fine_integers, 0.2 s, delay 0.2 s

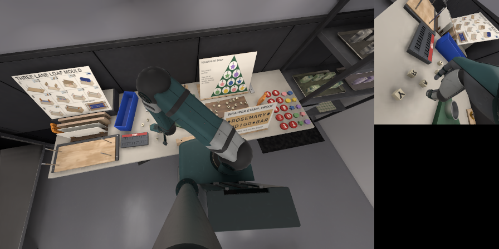R 299 359 54, 19 -5 -98, 35 94 2, 20, tips 15 22 124, 15 72 125, 6 43 74. Base. Head -3 68. Camera -3 171 893, 37 -2 -93, -5 -100 0
29856,35859,5351,5206,29002,-214,2039,1525,2200,12431,1525,7166,12531,645,4312,7405,0,0,0,-462,11872

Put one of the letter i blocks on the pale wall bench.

33029,28587,8698,9805,28860,-434,2032,1533,2208,12433,1533,7178,12546,640,4355,7370,-5,0,3,-469,11865
